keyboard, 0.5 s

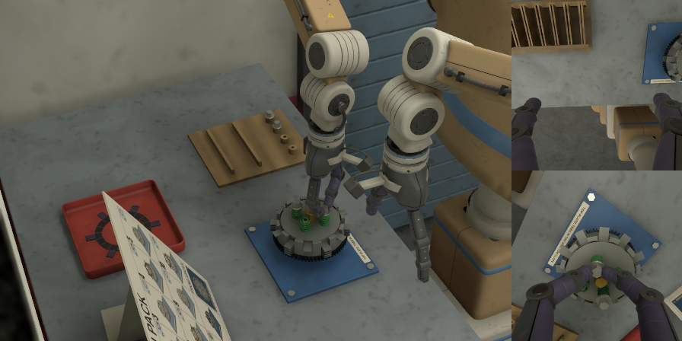R 92 1004 1103, 1 100 0, -58 1 -82, 8, tips 0 -12 146, 0 12 146. L 181 879 890, 0 100 0, -39 0 92, 126, tips 0 75 146, 0 -74 147. Base. Camera 1128, -2 64 77, 100 3 0

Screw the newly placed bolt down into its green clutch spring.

R> w1 e8 z11 thumb 0 -8 1 index 0 8 1
